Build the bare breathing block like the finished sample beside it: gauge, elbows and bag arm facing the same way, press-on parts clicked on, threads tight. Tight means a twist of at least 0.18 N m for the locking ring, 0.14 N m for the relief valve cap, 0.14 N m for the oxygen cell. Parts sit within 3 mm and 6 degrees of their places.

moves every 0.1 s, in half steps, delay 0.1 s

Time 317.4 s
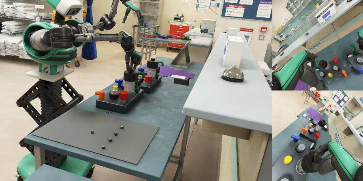C519 R501589607501600502550498587019t516529624i525563626m506564625r490543556l478542551e421541538 L497528688501600500402501521096t515512623i521394624m504394625r487393622l472396602e449537753

R499500499
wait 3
R500506500t503536484i495479491m500483492
R500512500t504541480i495476490m500480491
R500518500499500501500t504542479i495475489m499479490
R500522500
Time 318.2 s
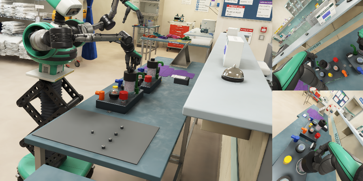C519 R501589607501600502550497587019t516529624i524563625m507564625r490543556l478542551e421542538 L496528688501600500402501521096t515512623i521394624m504394625r487393622l472396602e449537753

R500528500e501500499
R501532499
R503534497t506542478i497478491
R503536497
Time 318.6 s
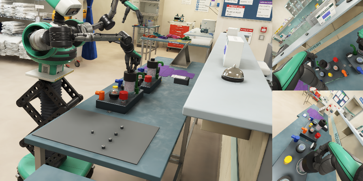C519 R500590607501600502550498587017t514530624i524562625m502563625r490543556l478542551e421541538 L496528688501600500402501521096t515512623i521394624m504394625r487393622l472396602e449537753

hold
hold
R501526499
R501516499
R501510499
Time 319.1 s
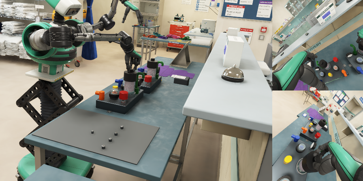C519 R500590607501600502550498587016t515531624i527561625m502563625r490543556l478542551e421541538 L496528688501600500402501521096t515512623i521394624m504394625r487393622l472396602e449537753

R501504499
R500500500
hold
R500498500
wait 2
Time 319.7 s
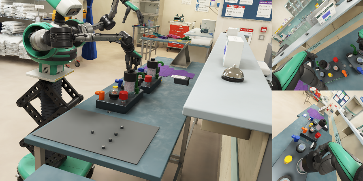C519 R501590607500600502550498587016t515531624i527561625m502563625r490543556l478542551e421541538 L496528688501600500402501521096t515512623i521394624m504394625r487393622l472396602e449537753

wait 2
R500500500t502522492i496489496m502489495
Rt500499500i500499500m500499500
R500500500500502500500i500501500m500501500
Rt500499500i500501500m500501500
R500500500500502500500t500499500i500502500m500502500
R500500500500502500500t500498500i500503500m499502500
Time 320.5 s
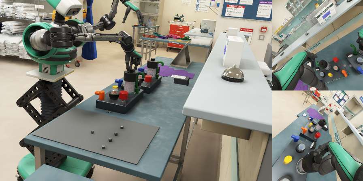C519 R501590607500600502551498586021t515528624i527563626m502566625r490543556l478542551e421541538 L496528688501600500402501521096t515512623i521394624m504394625r487393622l472396602e449537753

Rt500492500i500510500m501509500r500499502l501498502
R500500500500502500500t500489500i498510500m503510500r500498506l501497503
Rt500489500i497507500m503506500r500499505l500498505
R499494499500502500500m503501500r500499503
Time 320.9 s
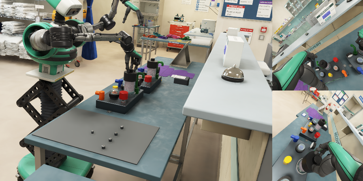C519 R501590607500600502552498585040t515519624i526573626m504575625r490541561l479539554e421541538 L497528688501600500402501521096t515512623i521394624m504394625r487393622l472396602e449537753

R499478499500502500500t500499500m502499500r500500502l500500502
R499458499500504500500t500499500i499503500m502502500r500500502l501500502
R489440498500514500500t500495501i499509500m501509500r500500502e483466498
R473430494500524500500t500489501i499514500m500514500r500500502
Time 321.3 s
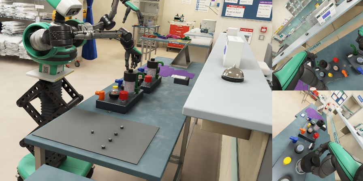C519 R500582607500600502556498583046t515516624i524577626m506577625r490541563l479539557e419537537 L497528688501600500402501521096t515512623i521394624m504394625r487393622l472396602e449537753

R447434486499530501500t500489500i500513500m500513500r500500502l500500502
R424452482499534501500r500500502
R410470477499536501500
R403486475499534501500r500499501
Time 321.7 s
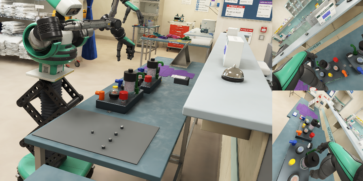C519 R486571603501600501574499567069t515505624i524589626m506589625r490541565l478539559e405532531 L496528688501600500402501521096t515512623i521394624m504394625r487393622l472396602e449537753

R404496477499534501500t500499500e415504468
R411500478499532501500
R424500482499528501500
R437500485499522501500
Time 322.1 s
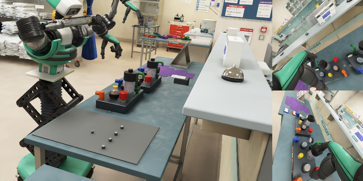C519 R468571599501600501587499549070t515504624i524589626m506590625r490540566l478539559e389535525 L496528688501600500402501521096t515512623i521394624m504394625r487393622l472396602e449537753

R460502490499514501500
R476506494500508503500
hold
hold
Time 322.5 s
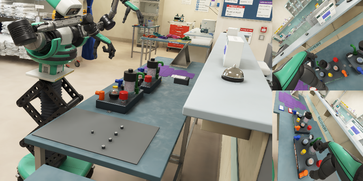C519 R462571598501600501591499542070t515504624i524589626m506590625r490540566l478539559e384537523 L496528688501600500402501521096t515512623i521394624m504394625r487393622l472396602e449537753

hold
hold
hold
hold
